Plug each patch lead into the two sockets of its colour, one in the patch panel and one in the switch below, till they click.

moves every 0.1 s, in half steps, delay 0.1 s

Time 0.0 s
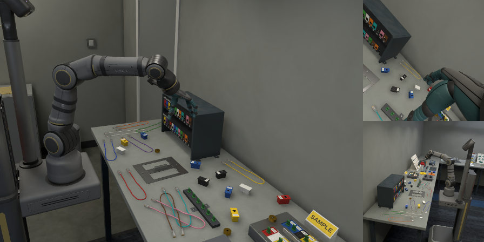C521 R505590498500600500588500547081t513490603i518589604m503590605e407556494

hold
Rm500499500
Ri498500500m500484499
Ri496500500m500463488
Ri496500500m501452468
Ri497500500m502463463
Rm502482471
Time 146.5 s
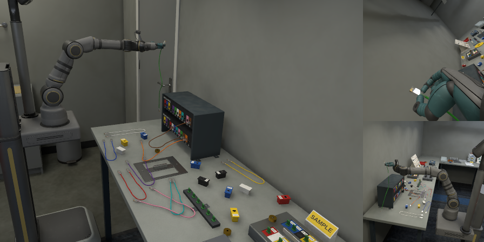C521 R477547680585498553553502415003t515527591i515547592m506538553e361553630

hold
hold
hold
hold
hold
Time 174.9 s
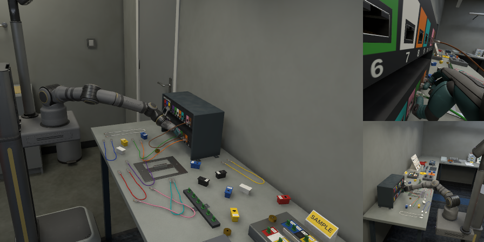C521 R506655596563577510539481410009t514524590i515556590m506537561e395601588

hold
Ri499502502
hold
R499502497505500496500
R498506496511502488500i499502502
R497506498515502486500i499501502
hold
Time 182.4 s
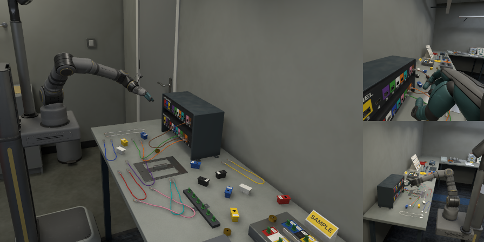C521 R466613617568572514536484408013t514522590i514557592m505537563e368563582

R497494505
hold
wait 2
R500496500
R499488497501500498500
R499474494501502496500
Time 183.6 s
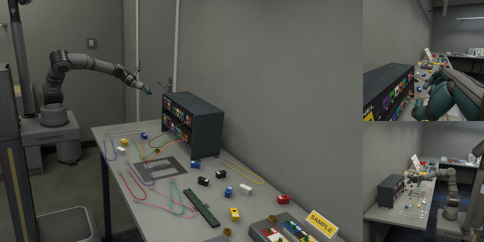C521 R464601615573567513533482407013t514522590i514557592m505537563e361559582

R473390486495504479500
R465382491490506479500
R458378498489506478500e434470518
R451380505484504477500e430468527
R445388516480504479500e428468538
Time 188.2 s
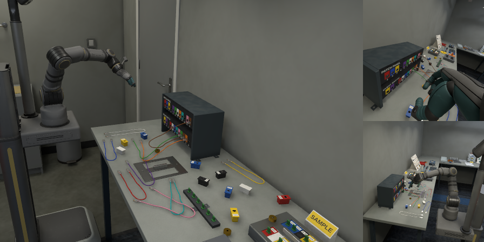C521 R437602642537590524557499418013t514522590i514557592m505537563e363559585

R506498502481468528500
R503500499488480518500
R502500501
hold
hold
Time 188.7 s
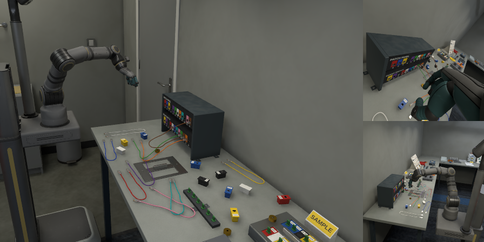C521 R437602642518597519570501429013t514522590i514557592m505537563e366560585

hold
hold
B500495500
B500486500
B500475500
B499466500
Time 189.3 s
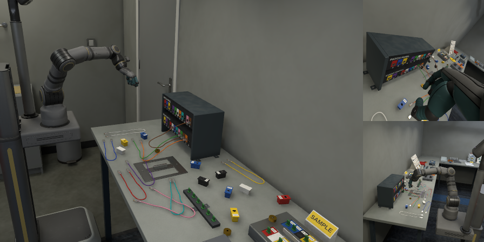C521 R439602640518597518571500429013t514522590i514557592m505537563e368560580

B499457500
B499449500
B500442500
B499436500
B499432500
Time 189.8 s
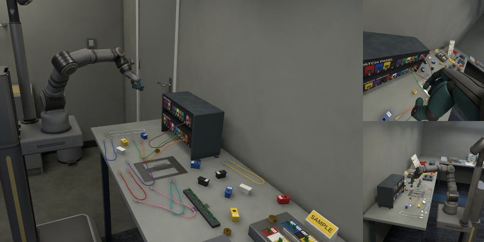C521 R450602617518597519571500429013t514522590i514557592m505537563e380560556

B499430500
B499429500
B499430500
B499432500
B500435500
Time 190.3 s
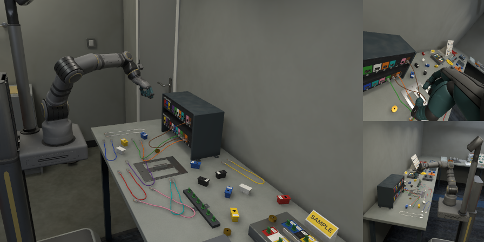C521 R467602583518597519571501429013t514522590i514557592m505537563e397560523

B500440500
B499447500
B499455500
B499463500
B500472500
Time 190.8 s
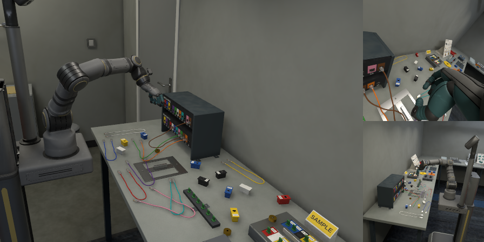C521 R479602560518597519571501429013t514522590i514557592m505537563e407560503

B500483500
B500493500
hold
hold
hold
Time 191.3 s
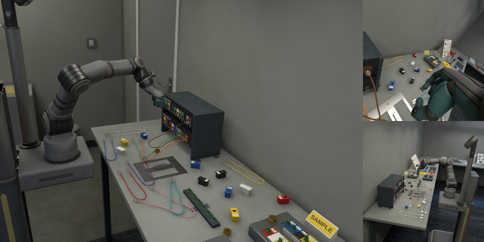C521 R482602553518597519571501429013t514522590i514557592m505537563e411560495

hold
R508514474
R516530448
R527552412
R534566387
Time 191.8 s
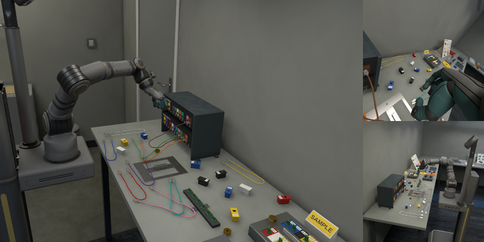C521 R484605548518597519571500429013t514522590i514557592m505537563e409562491

R539576369
R542580361
R541582359
R541582359
R541582359
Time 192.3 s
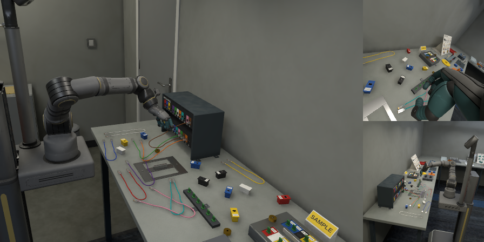C521 R492620522518597519571501429013t514522590i514557592m505537563e404570477

R541582359e481552450
R541582363e486554457
R540580365e494556462
R540580365e497556466
R541580363e502558470
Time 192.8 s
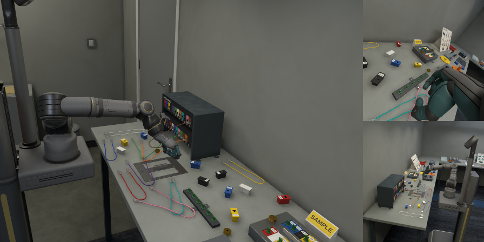C521 R500637494518597519571501429013t514522590i514557592m505537563e401581468

R540582360e508562474
R540582360e515566479
R540578367e519566484
R537572380e521560490
R528556406e521550495
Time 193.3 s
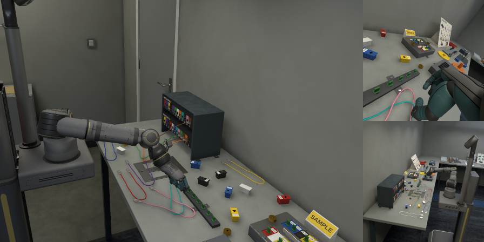C521 R507652468517597519571501429013t514522590i514557592m505537563e403591464

R521540434e516536499
R513520463e510522500
R507508483e504508501
Re500504500
hold
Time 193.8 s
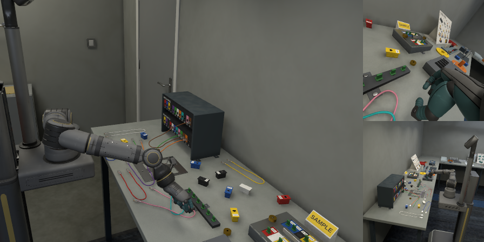C521 R511660454518597519571501429013t514522590i514557592m505537563e406599464

hold
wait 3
R502498504
hold
hold
hold
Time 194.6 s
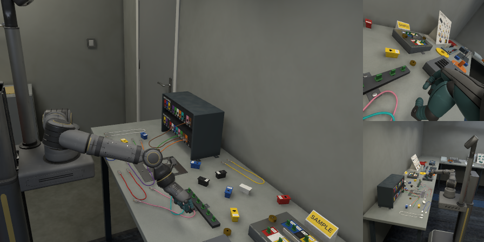C521 R512660455518597519571501429013t514522590i514557592m505537563e406599464

hold
R515518517498508499500
R529536535498516499500
R541554550498522499500
R544560552500522500500
R535560541500516500500
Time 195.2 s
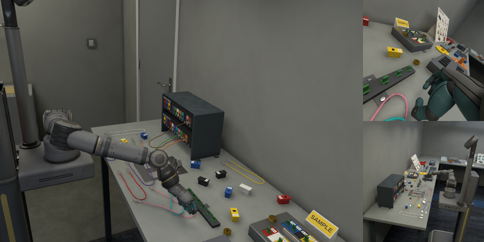C521 R517667461520597516563500423013t514522590i514557592m505537563e413601467

R524556526500510500500
R513544513e522528510
R505534506e508526503
R502520504e504518501
hold
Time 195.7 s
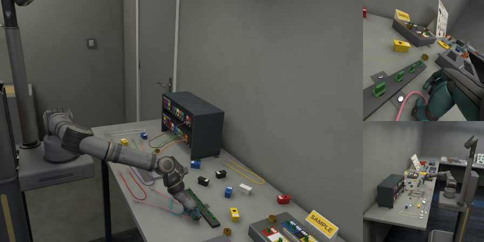C521 R520676464521597516560500420013t514522590i514557592m505537563e418606470

hold
hold
Rt500504500i500495500
hold
Ri500495500
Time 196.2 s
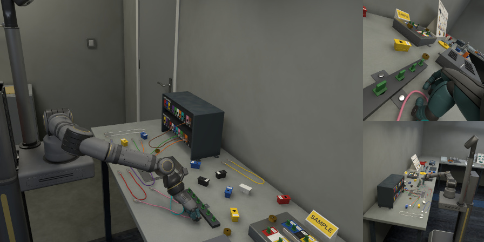C521 R520676464521597516560500420009t514524590i515554592m505537562e418607470

Ri500495500
Rt500502500i500495500
Ri500495500
Rt500503500i500495500
Ri500495500
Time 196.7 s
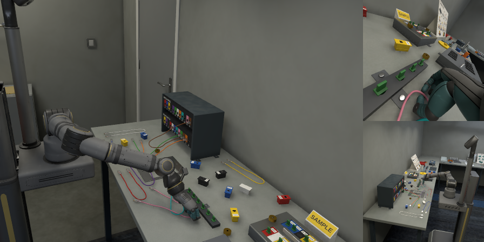C521 R520676464521597516560500420003t514527590i515548592m505537562e418607470

Rt500503500i500495500
Rt500503501i500495500
Rt500504500i501495499
Rt500504500i501495499
Rt500504500
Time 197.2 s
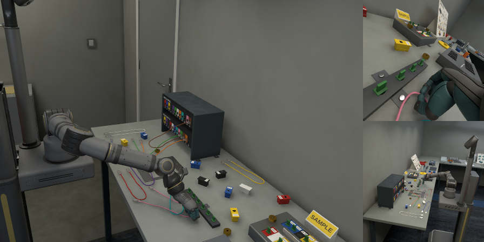C521 R520676464521597516560500420000t515530590i516543592m505537562e418607470

Rt500500499i500499499
Rt501506497i501493495m500500499
Rt502512493i503488491m501500497
Rt502517491i503485488
Rt502516491m500500497
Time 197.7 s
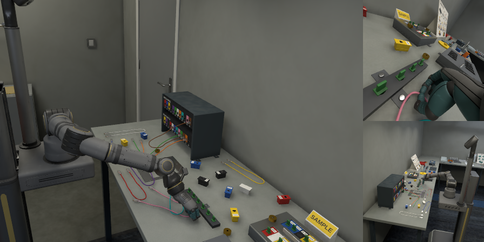C521 R520676464521597516560500420000t515531590i516543592m505537560e418607470

Rm500500497
hold
Rm500500497
hold
Rm500500498
Rm500500498
R500498500m500500498
R497488501m500500498
R496472502m500501498
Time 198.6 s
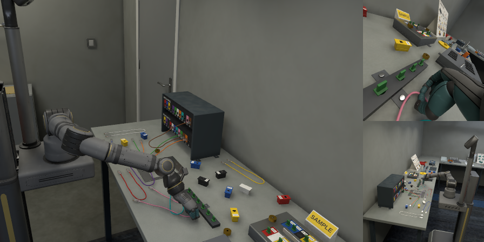C521 R520676464521597516560500420000t515531590i516543592m505537555e418607470

R487452508500496500500t502514492i503486490
R478436514500492500500t501510495i502490493
R465422519499490502500t501507497i502492495
R455412523499490502500e448444481
R450406524
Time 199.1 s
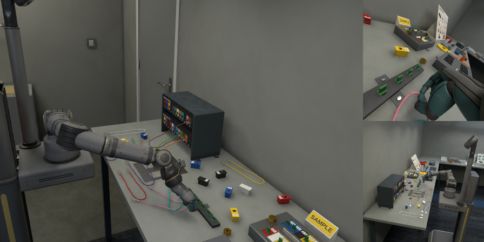C521 R516665466520597516563500422000t515531590i516543592m505538553e412598467

R446402521500500500500t501509495i502490493
R448400520500508500500t501511494i502489492
R448400523502512501500t502512493i503488491
R449400528502514501500t502514492i503486490e456440508
R452402535502514501500t502515491i503485488e458446512
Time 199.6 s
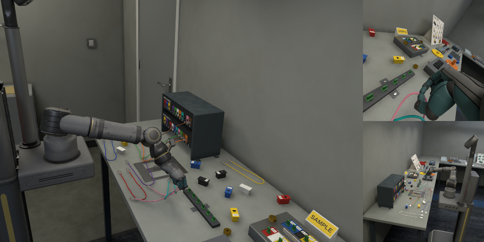C521 R505645470521597516561500421000t515531590i516543592m505538553e401584467

R455406537500514500500t502516491e463450516
R460410538499512502500t502516490e470452518
R476408527
R494406515
R518404495502500501500t502514492i503486489
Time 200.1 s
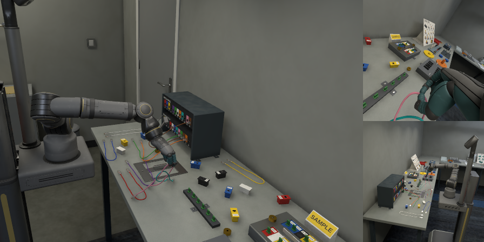C521 R498628477522597514554499416000t515531590i516543592m505538553e396576469

R535404481502496501500t501510495i502490493
R544406472500494500500t501508496i502492494
R548410470500492500500
R549410468498492499500
R548414470500492500500t501509495i502490493
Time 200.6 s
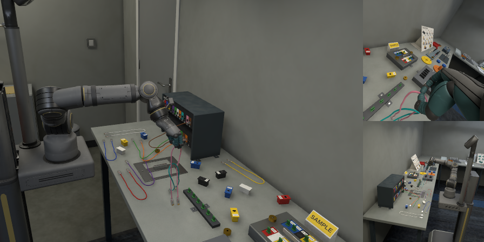C521 R504607473521597515557500418000t515531590i516543592m505538553e402573474

R540426474t502511494i503489492
R530446482500496500500t502512493i503487491
R518468488t502514492i503486490
Rt502515491i503485488
Rt502516490i504485487
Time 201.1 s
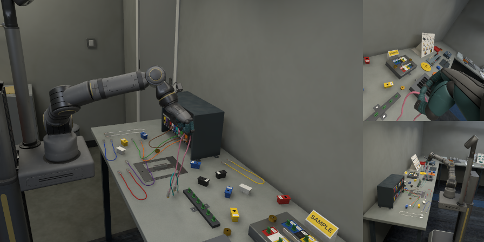C521 R511595468520597516560501420000t515531590i516543592m505538553e409573477

R502498501498500499500t502512493i503488491
Rt501508496i502492494
hold
hold
hold
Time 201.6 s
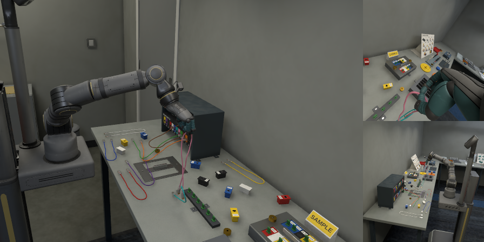C521 R511594468521597515560500420000t515531590i516543592m505538553e409573478

hold
hold
hold
hold
hold
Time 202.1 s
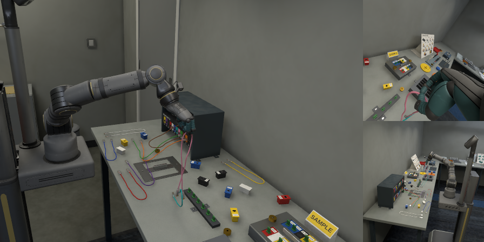C521 R511594468521597515560500420000t515531590i516543592m505538553e409573478

hold
hold
hold
hold
R504512498
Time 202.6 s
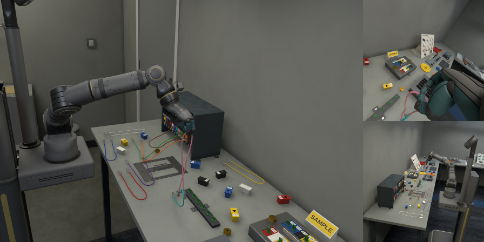C521 R511594468521597515560500420000t515531590i516543592m505538553e409573478

R509526494
R515542489
R521550488
R522558486
R525562485
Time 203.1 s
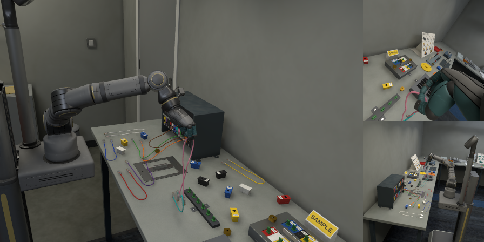C521 R513601466521597515560500420000t515531590i516543592m505538553e410576476

R531560490e522534493
R538556494
R547550503
R553544507
R554540510
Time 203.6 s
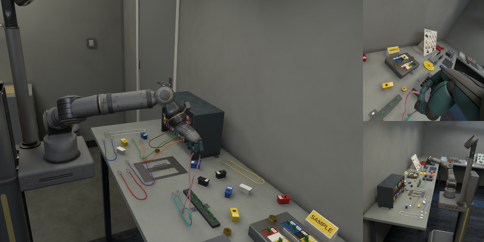C521 R520613465520597515560500420000t515531590i516543592m505538553e417583477

R551536511
R542530509
R532522507
R519512504
hold
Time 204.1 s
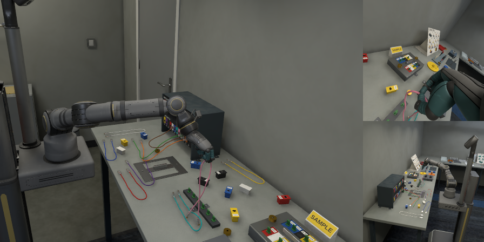C521 R529619466520597515560500420000t515531590i516543592m505538553e425587481

hold
R501500503
R501500503
hold
hold
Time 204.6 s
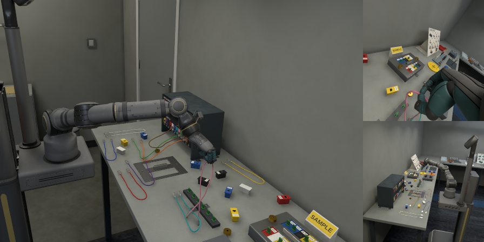C521 R530619466521597515560500420000t515531590i516543592m505538553e425587482

hold
hold
R490504493
R480508484
R465514473
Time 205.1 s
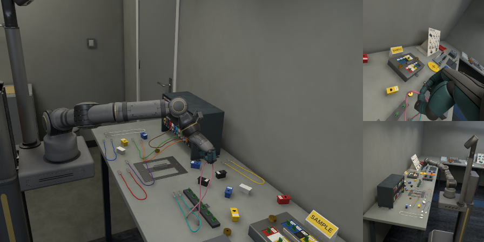C521 R529620466521597515560500420000t515531590i516543592m505538553e424587480

R457518468
R453522463
R449524460
R449528460
R449530460
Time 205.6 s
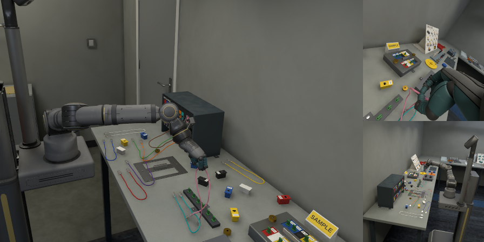C521 R521624459521597515560500420000t515531590i516543592m505538553e414586472

R451532462
R453534463e451512469
R457536468
R460536473
R468532480
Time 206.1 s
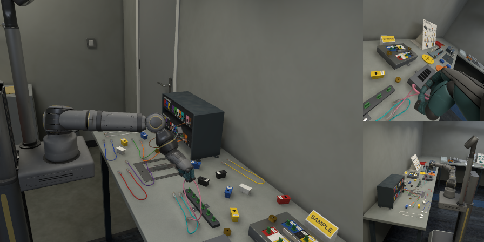C521 R511631451521597515560500420000t515531590i516543592m505538553e404588466

R476524486
R486514493
hold
hold
hold
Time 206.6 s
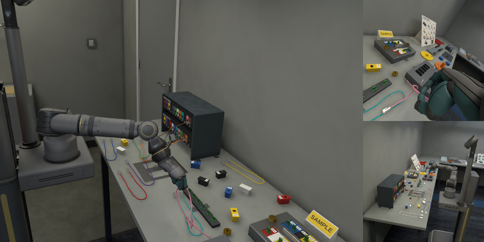C521 R507635449521597515560500420000t515531590i516543592m505538553e401588465

hold
hold
hold
hold
hold
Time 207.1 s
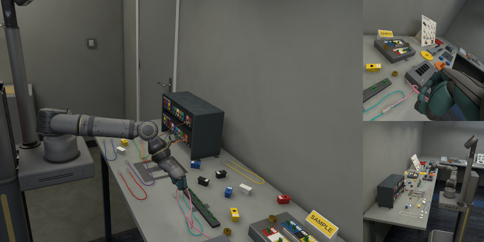C521 R507635449521597515560500420000t515531590i516543592m505538553e401588465

hold
hold
hold
hold
hold
